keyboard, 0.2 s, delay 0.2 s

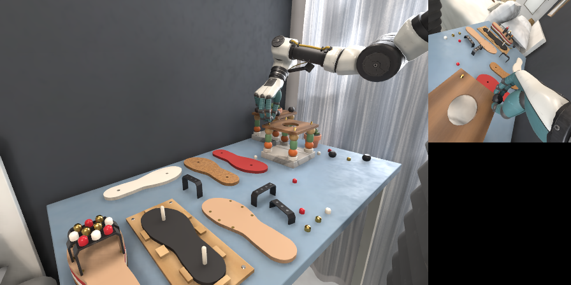R 190 191 789, -2 100 0, -72 -1 -69, 19, tips 15 27 124, 24 60 126, 7 61 125, -10 43 56, -22 42 51. Base. Camera 346, -1 33 94, 100 4 0

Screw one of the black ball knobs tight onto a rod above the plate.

> f1 x15
